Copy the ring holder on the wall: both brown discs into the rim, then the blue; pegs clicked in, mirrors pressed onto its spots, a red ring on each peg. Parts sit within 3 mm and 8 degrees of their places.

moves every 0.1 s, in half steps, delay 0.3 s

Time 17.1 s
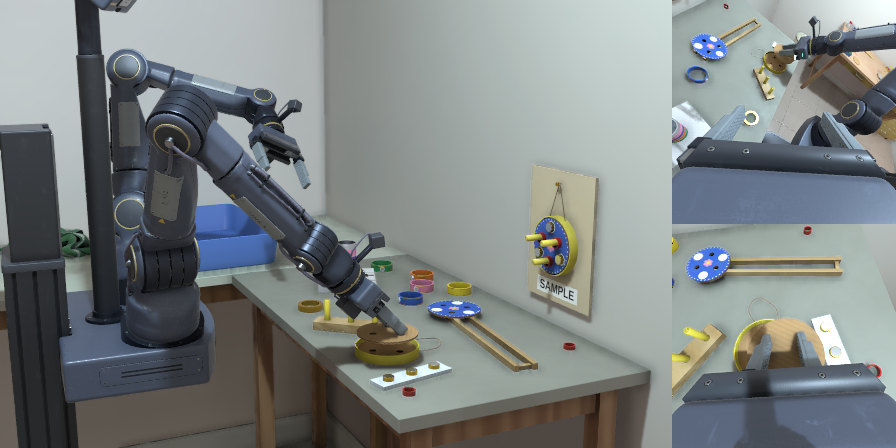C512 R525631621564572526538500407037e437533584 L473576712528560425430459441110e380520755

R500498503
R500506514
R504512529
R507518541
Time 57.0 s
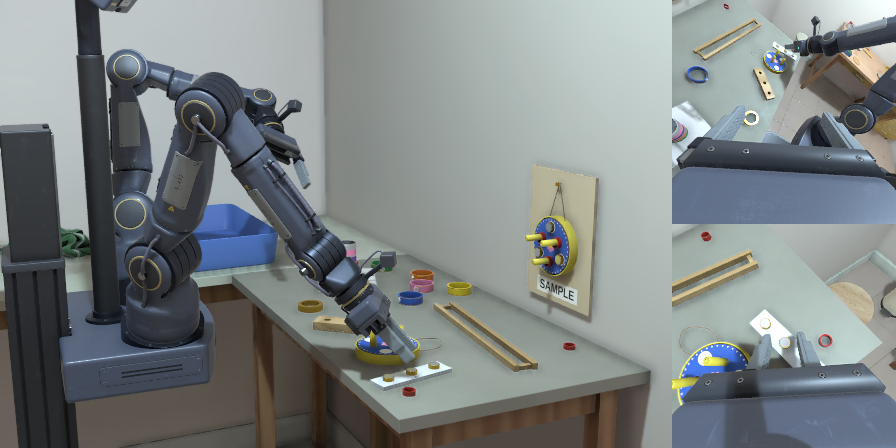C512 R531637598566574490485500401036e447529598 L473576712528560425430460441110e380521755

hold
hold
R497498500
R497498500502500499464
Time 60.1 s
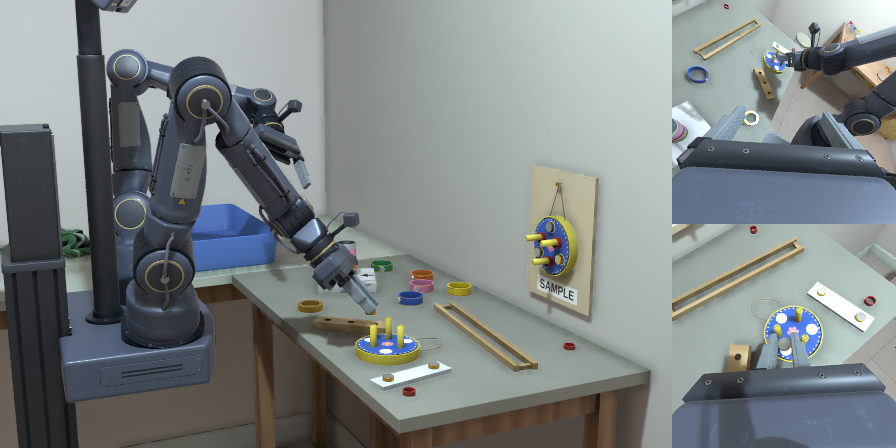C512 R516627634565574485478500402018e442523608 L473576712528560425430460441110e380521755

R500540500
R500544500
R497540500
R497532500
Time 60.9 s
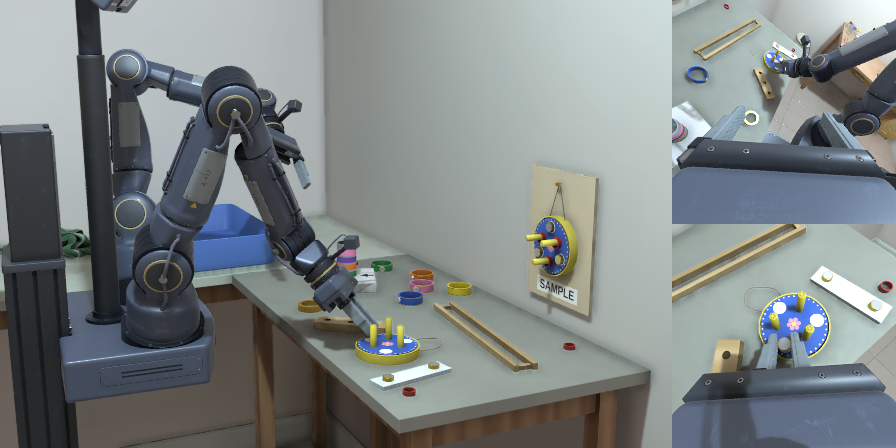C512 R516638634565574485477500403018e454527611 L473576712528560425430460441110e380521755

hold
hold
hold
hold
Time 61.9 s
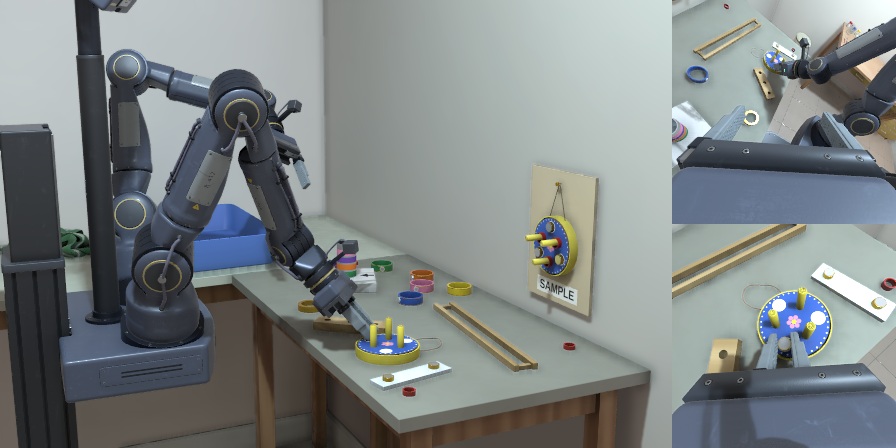C512 R516640635566574485477500403018e457528611 L473577712528560425430459441110e380521755

hold
hold
hold
R498476501
R497454500
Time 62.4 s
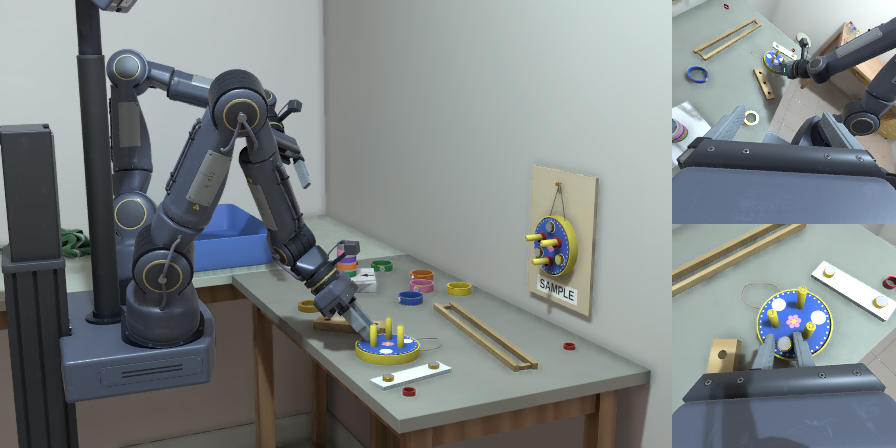C512 R516640634565574485477500403026e457528611 L473576712528560425430460441110e380521755

R499432498
R499426491
R500440473500502500500
R502468447500506500510
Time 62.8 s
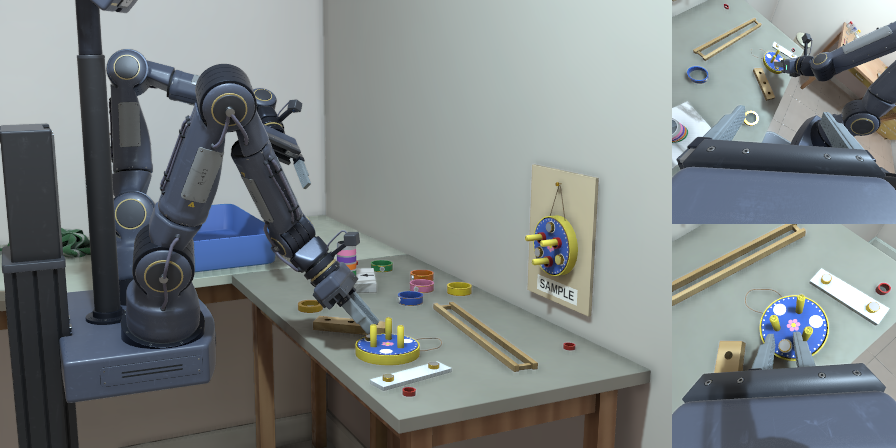C512 R516632634565574485477500403026e448524610 L473576712528560425430460441110e380521755

R503498417500510500500
R505518399500510500500
R503530390500512500500
R503532393500512500500
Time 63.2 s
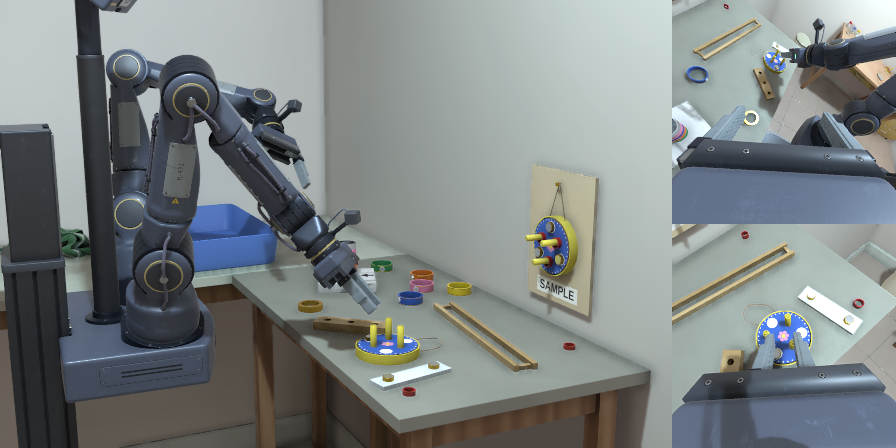C512 R516625625565574483474500403026e436522606 L473576712528560425430459441110e380521755

R501528401499510498500
R501526411499510498500
R501518436500508500500
R501512453
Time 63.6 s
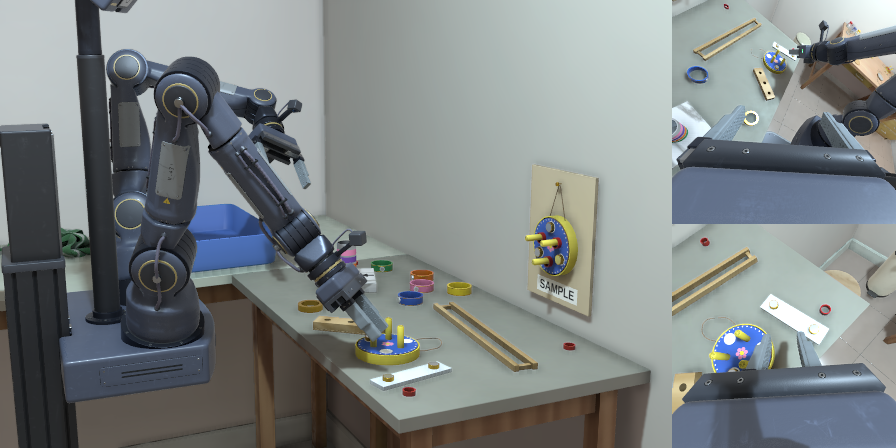C512 R517630605563575478467500406036e437522605 L473576712528560425430460441110e380521755

R499504478
hold
hold
hold
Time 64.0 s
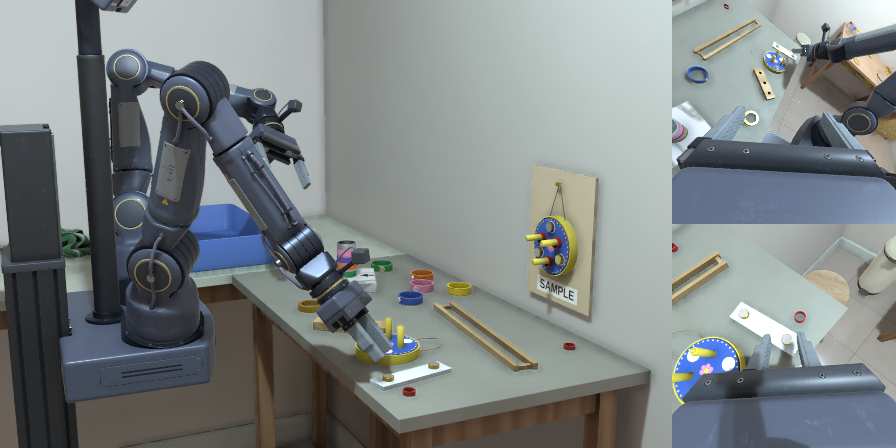C512 R518634593562575476463500407036e440524604 L473576712528560425430460441110e380521755

hold
R505510497500502500500
R511522495
R515528494
R511526495
R506524498
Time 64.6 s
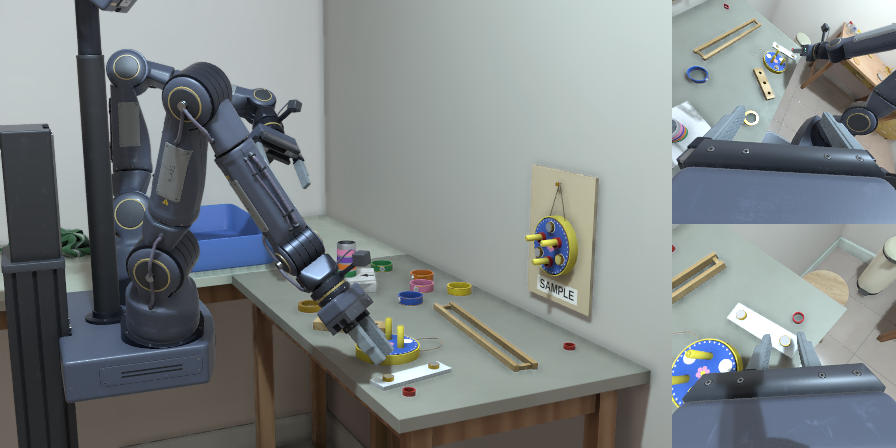C512 R519636592562575475463500407036e444525603 L473576712528560425430460441110e380521755

R500520500
R498510501
hold
hold
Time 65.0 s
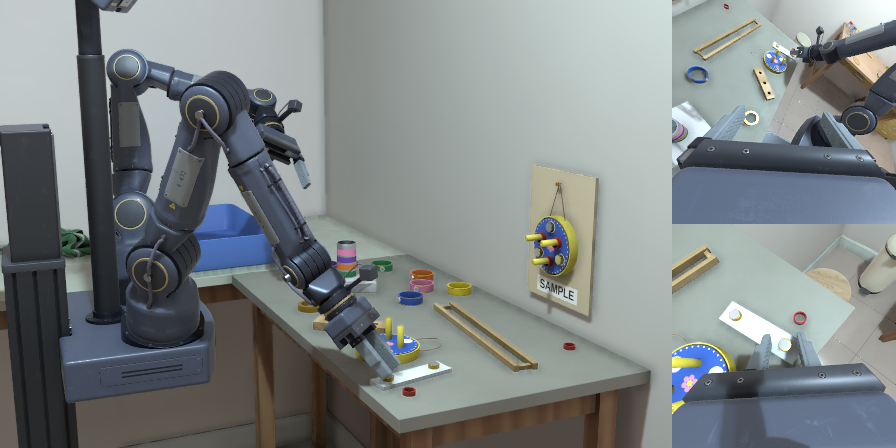C512 R521642591562575475462500407036e449528601 L473576712528560425430460441110e380521755

R497498500499500498464
hold
hold
hold
hold
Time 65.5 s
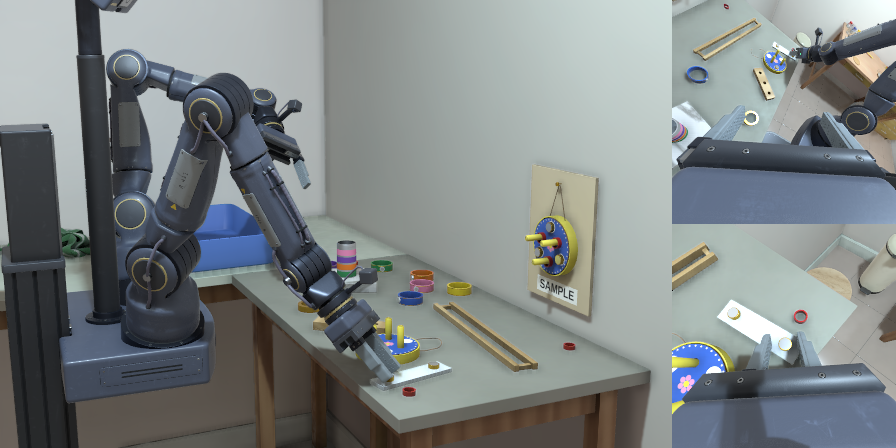C512 R521642592562574475462500407036e450529600 L473576712528560425430460441110e380521755

hold
hold
hold
R498480501
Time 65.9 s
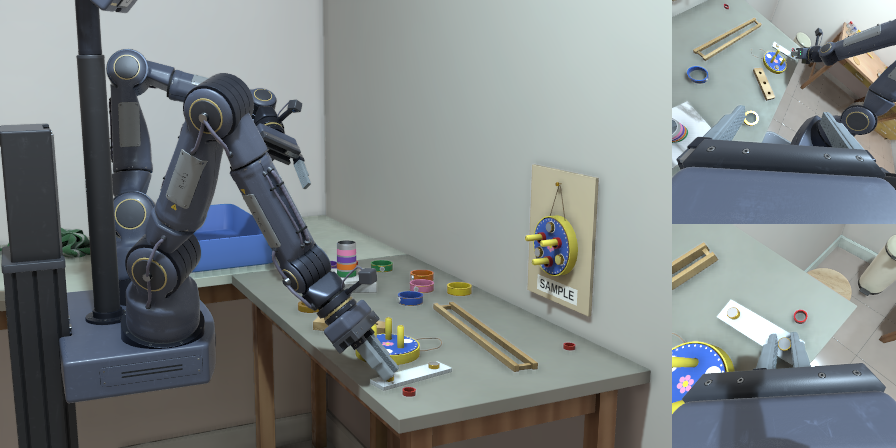C512 R521642591562574475462500407018e450529600 L473576712528560425430460441110e380521755

R500460503
R503444515
R507444531500502500500
R516452557
R520466581
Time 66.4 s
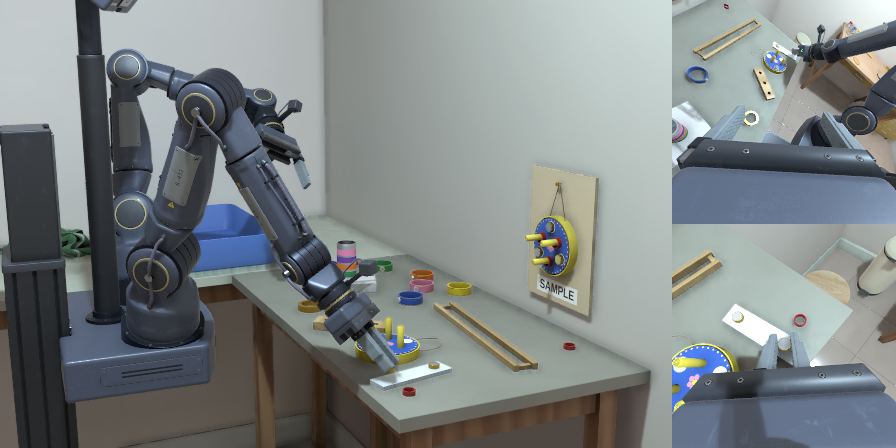C512 R521637592562574475462500407018e447527602 L473576712528560425430460441110e380521755

R524476593500502500500
R525478595500504500500
R525478595
R525478595500502500500
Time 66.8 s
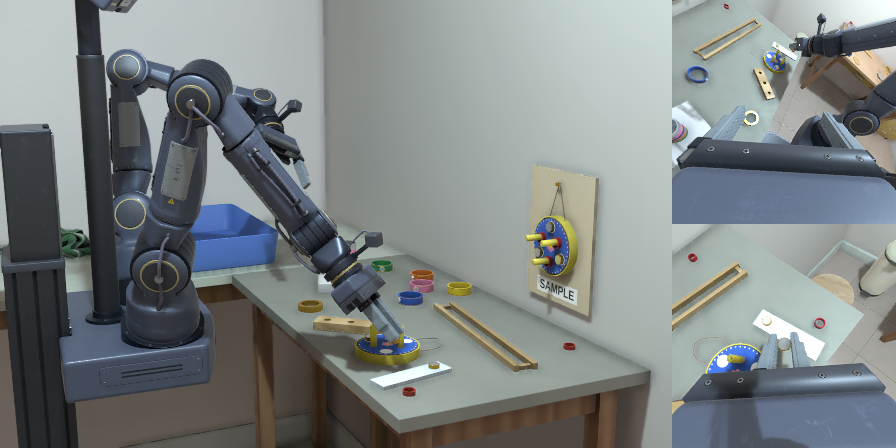C512 R526628607562574474461500408018e443523607 L473576712528560425430460441110e380521755

R522484583500502500500
R517492569500502500500
R509506540
R504516517
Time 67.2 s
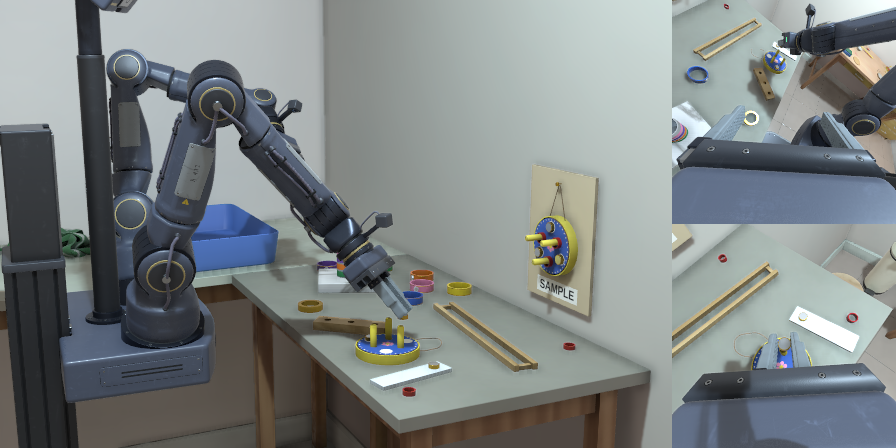C512 R531624626561574472459500409018e450524612 L473576712528560425430460441110e380521755

R501512502
hold
hold
R497498500
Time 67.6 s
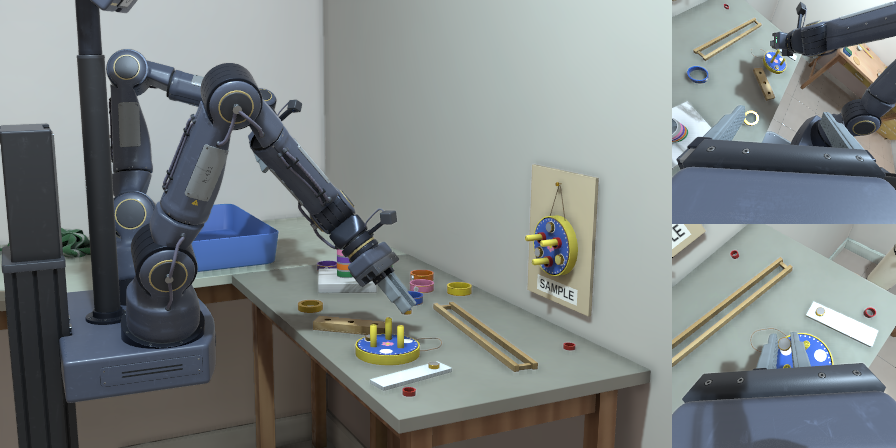C512 R532626632561574472459500409018e454525615 L473576712528560425430460441110e380521755

hold
R497506500
R499520498
R499534498
R499542498
R497542500
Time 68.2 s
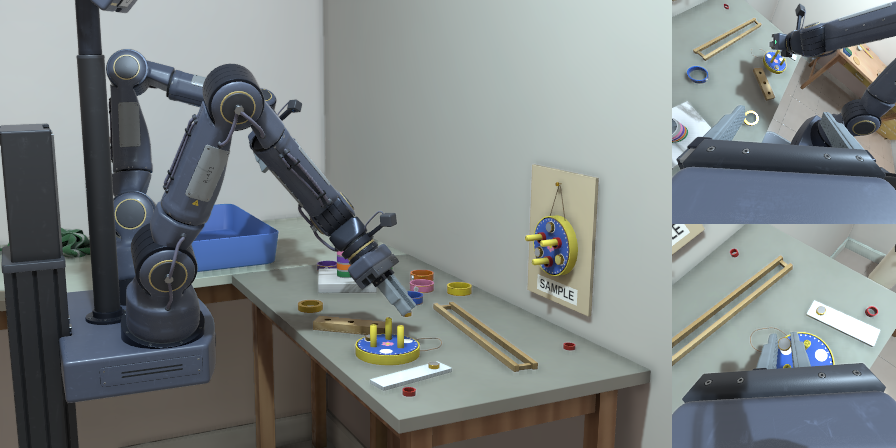C512 R532628632561574472459500409018e456526616 L473576712528560425430460441110e380521755

R497538500
R498528501
R498520501e520514498
R497516500
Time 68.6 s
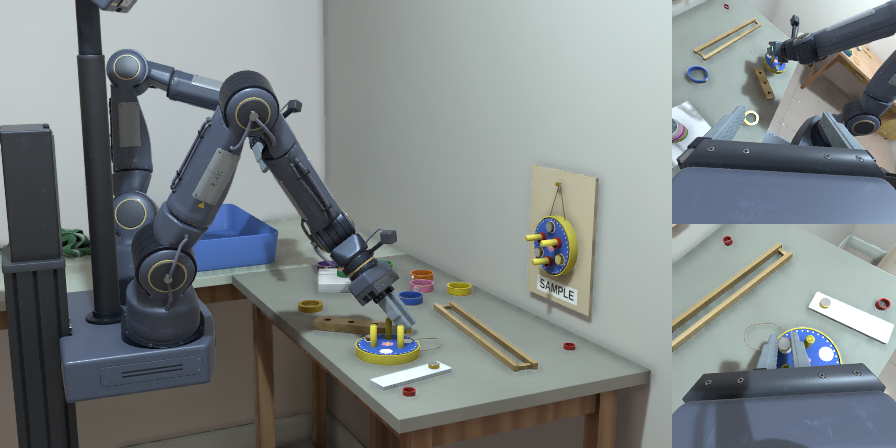C512 R532637632561574472459500409018e462529618 L473576712528560425430460441110e380521755

R499514498
R499514498
hold
hold
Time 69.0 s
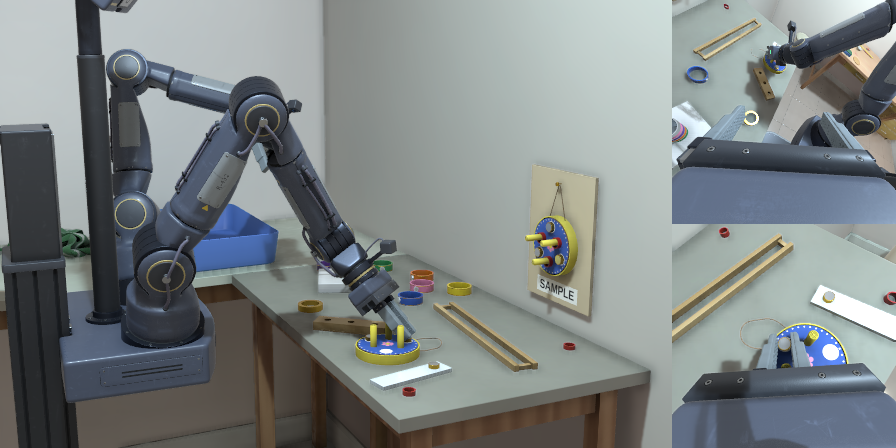C512 R532640632562574472459500409018e465531618 L472576712528560425430460441110e380520755

hold
R498508497
R498502497502500503510
R498502497502500503506
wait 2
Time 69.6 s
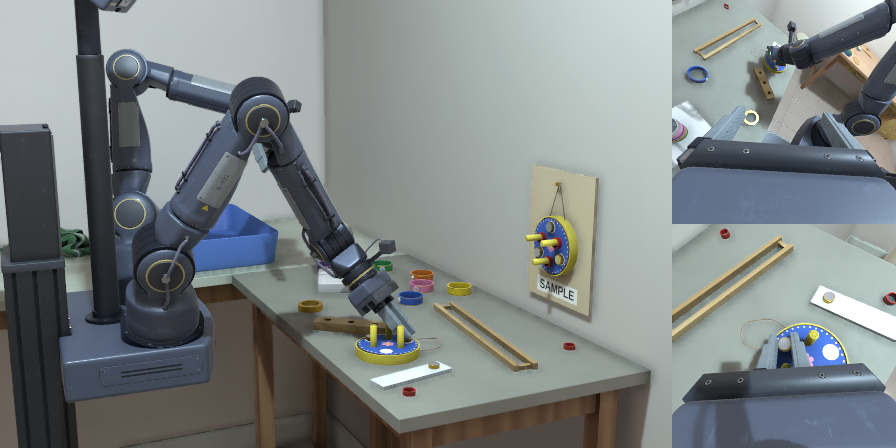C512 R533640632562573472459500409018e465532618 L472577712528560425430460441110e380521755

hold
hold
R498498501
hold
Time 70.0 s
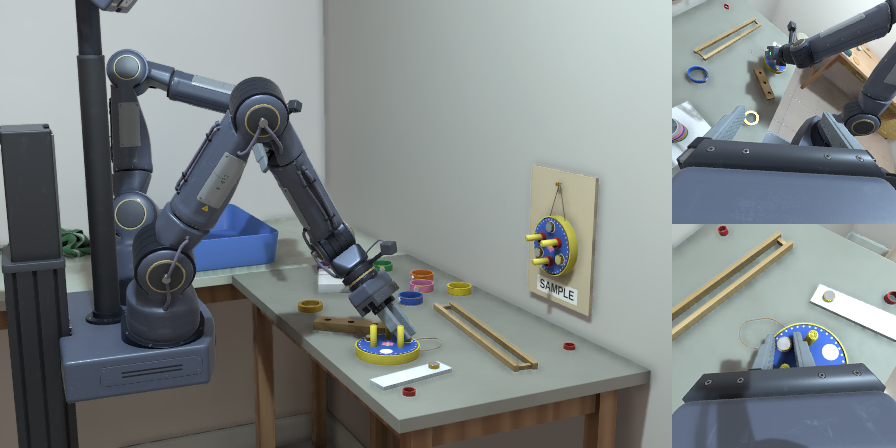C512 R532640631561575473459500409024e465531618 L473576712528560425430460441110e380521755

hold
R497480500
R499460498
R499440498
R500436493500496500512
R504452478500488500500
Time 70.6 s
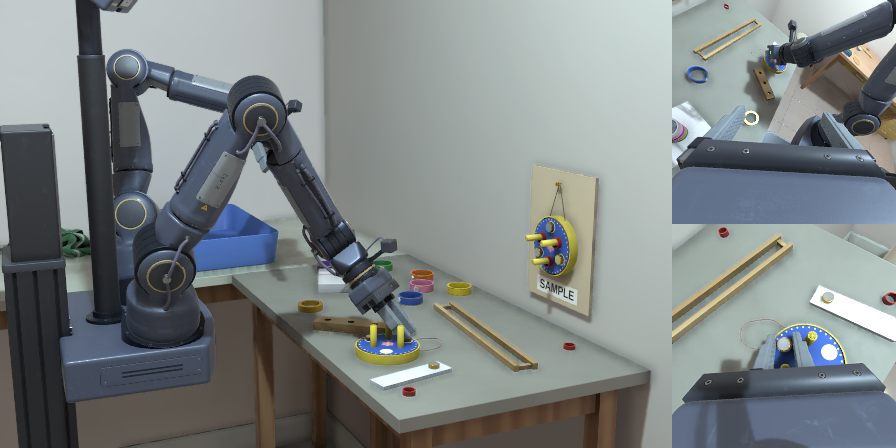C512 R532638631561575473459500409024e464531617 L473576712528560425430459441110e380521755

R511474460500480497500
R514500444500472497500
R517514437499466498500
R514522434499464498500
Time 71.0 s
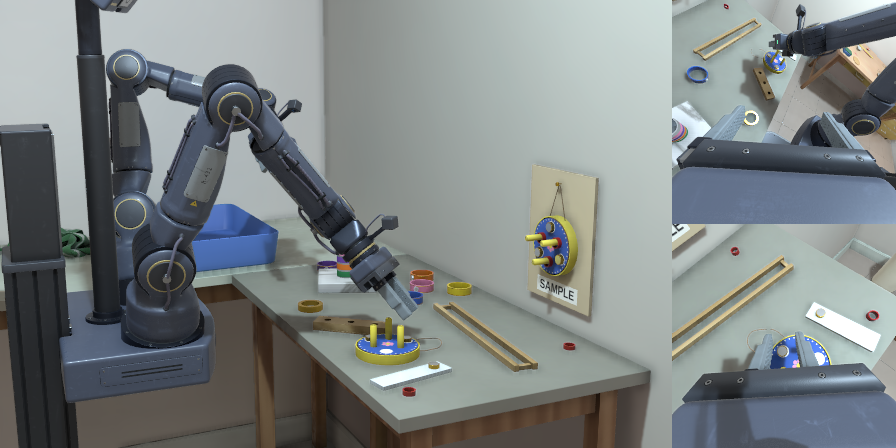C512 R534627627563574477466500406036e452526612 L473576712528560425430459441110e380521755

R516522435500466497500
R510522441502468499500
R509518450500472500500
R505512462500480500500
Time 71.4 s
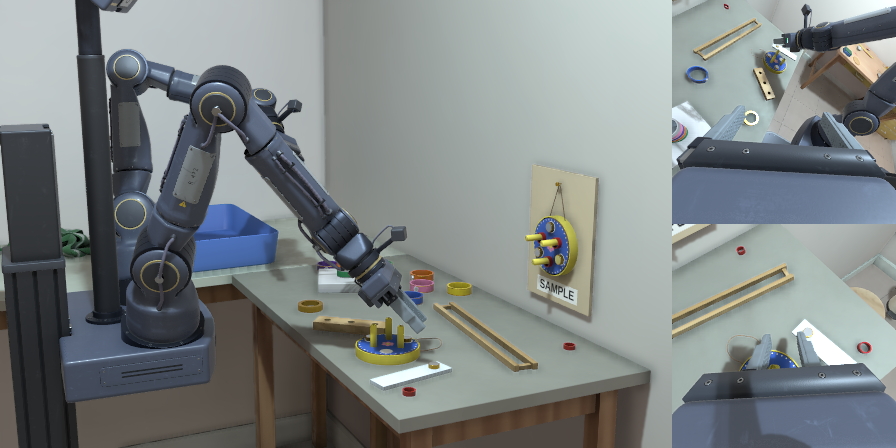C512 R537631614568573493490500401036e450527606 L473576712528560425430460441110e380521755

R503506473499486498500
R501502487
R499498496
hold
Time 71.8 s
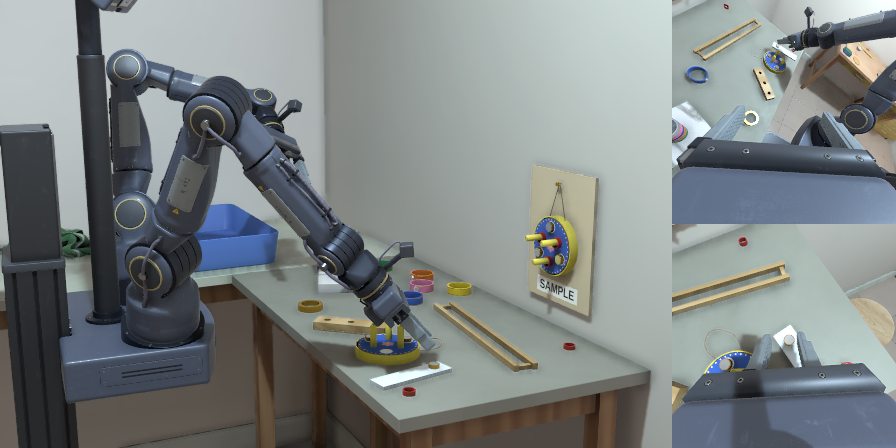C512 R539634606568573504505500400036e450531595 L473576712528560425430460441110e380521755

hold
R507510500
R514522500
R514528500
R510526500
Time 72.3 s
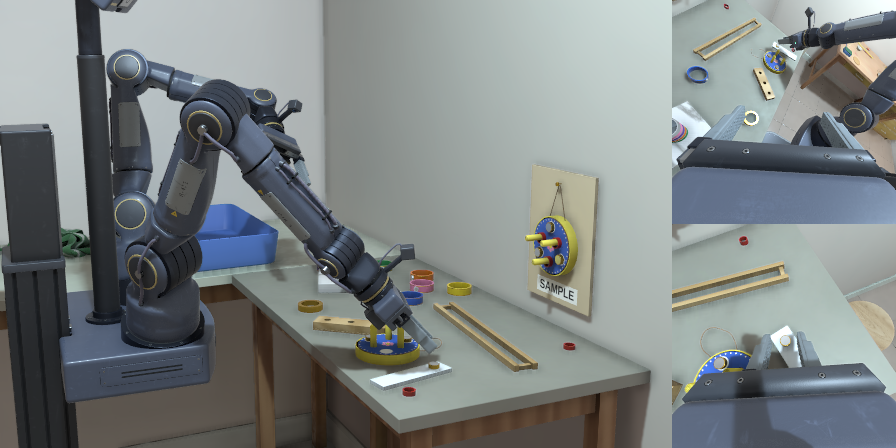C512 R539634606568573504506500400036e449531594 L473576712528560425430460441110e380521755

R506524501
R501518502
R498510501
hold
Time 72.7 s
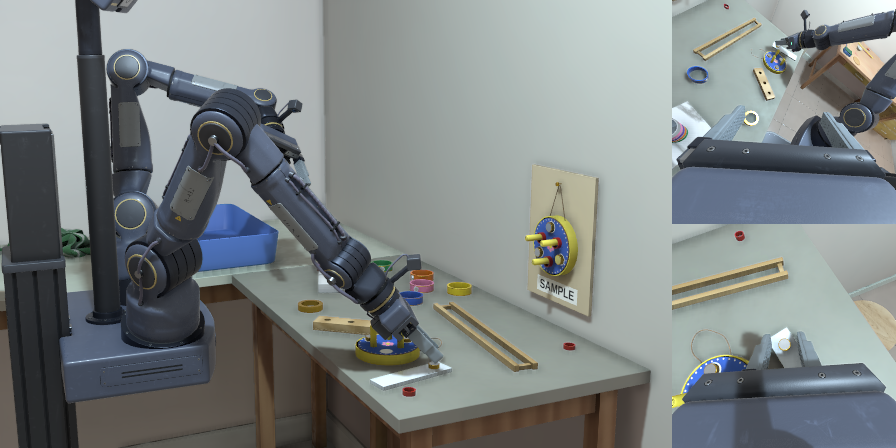C512 R542639605568573504506500400036e454536592 L473576712528560425430460441110e380521755

hold
R497498500500500500464
hold
hold
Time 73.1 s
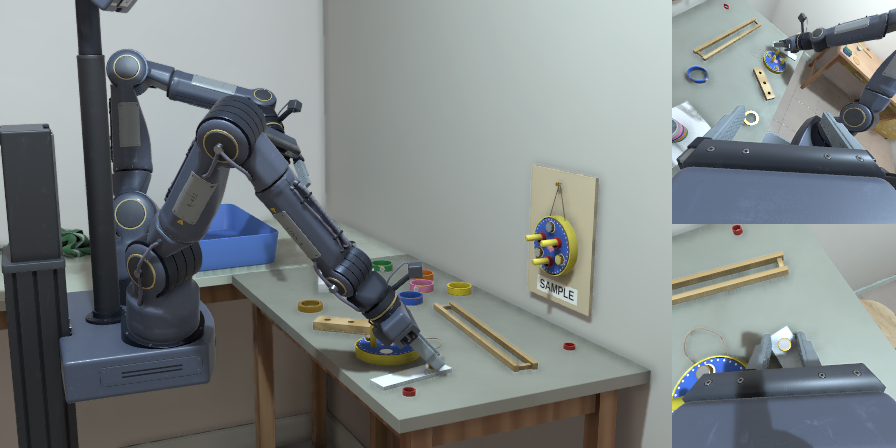C512 R543642606568573504506500400036e456538590 L473576712528560425430460441110e380521755

hold
hold
hold
hold
hold
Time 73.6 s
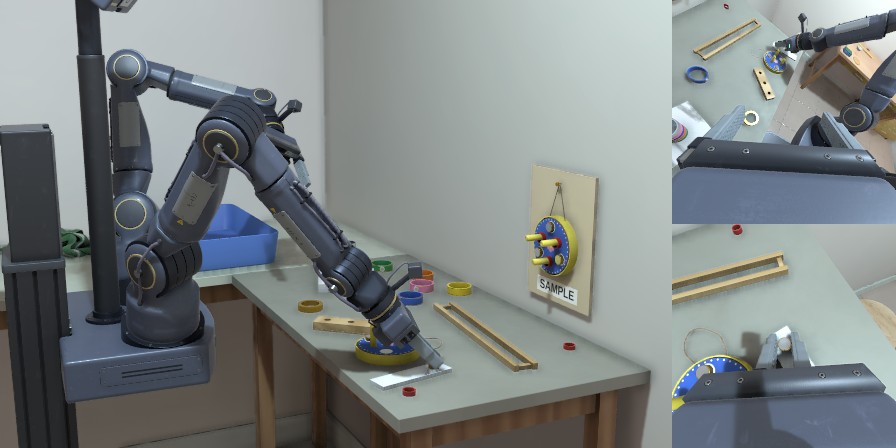C512 R542642605568573504506500400018e456538590 L473576712528560425430460441110e380521755

R498478501
R497458502500498500500
R489444508500494500500
R478446513500486500500
R463458524500476500500
R453474533500470500500
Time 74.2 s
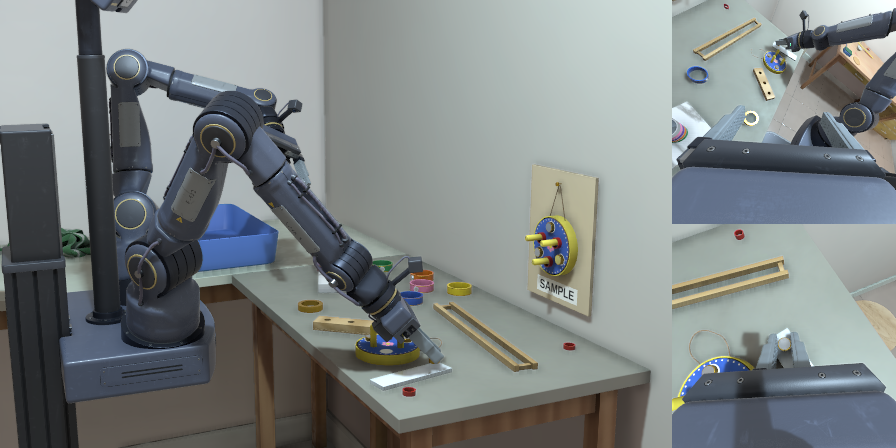C512 R542638606568573504506500400018e454535592 L473576712528560425430460441110e380521755

R446482538500466500500
R444484539500464500500
R448484537502466499500
R453486533502468499500
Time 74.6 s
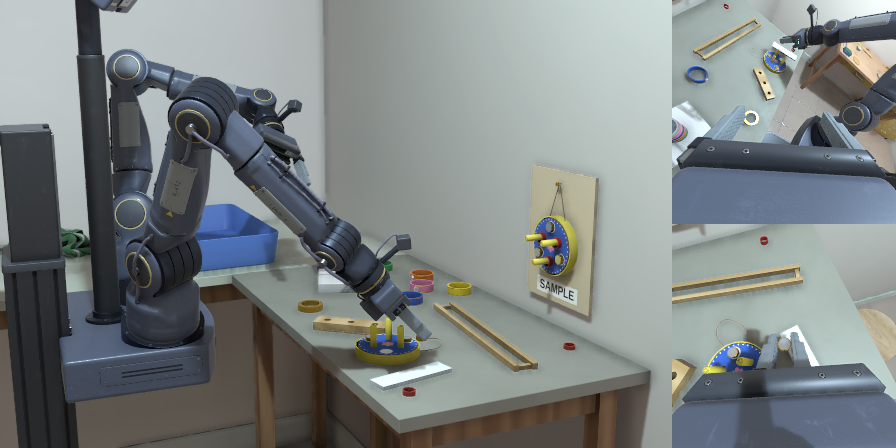C512 R534630611566573516524500403018e441530590 L473576712528560425430459441110e380521755

R463488524502476499500
R474492516500484500500
R487496509500492500500
R493498505500496500500
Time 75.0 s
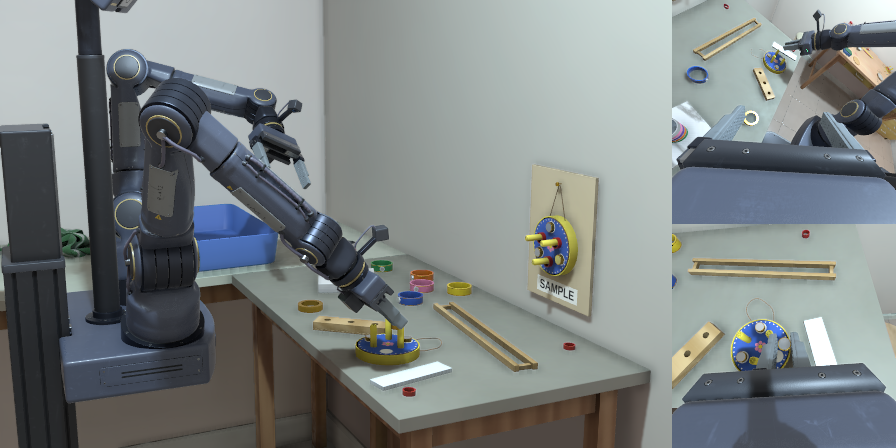C512 R525627618561573530544500410018e434531587 L473576712528560425430459441110e380521755

hold
hold
R498512501
R498526501
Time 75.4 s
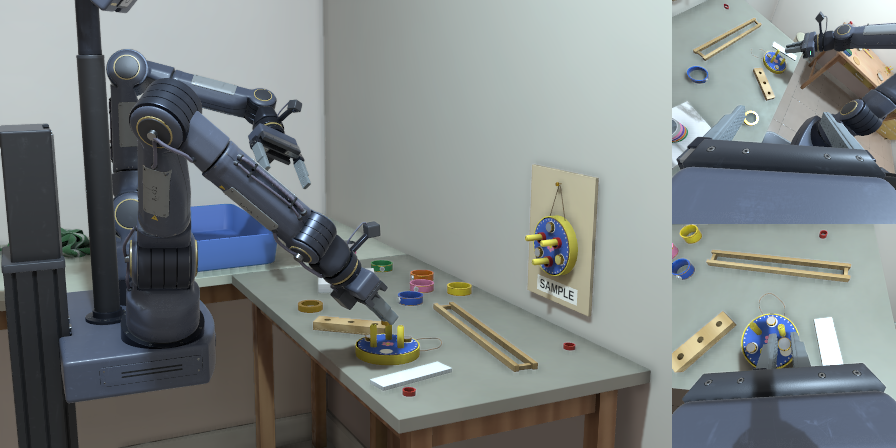C512 R522626620559573534550500414018e431531586 L473576712528560425430460441110e380521755

R498540501
R500544500
R500540500
R497532500
